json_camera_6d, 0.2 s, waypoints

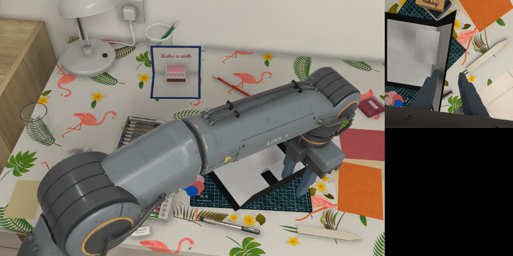R 222 116 917, -2 62 78, 52 68 -52, 39. Camera 1649, 0 -64 -77
{"arm": {"position": [0.222, 0.116, 0.917], "rotation": [0.856, -0.395, 0.333, 0.516, 0.678, -0.523], "gripper": 0.039}}

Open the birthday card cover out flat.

{"arm": {"position": [0.247, 0.186, 0.937], "rotation": [0.855, -0.394, 0.337, 0.499, 0.799, -0.334], "gripper": 0.039}}
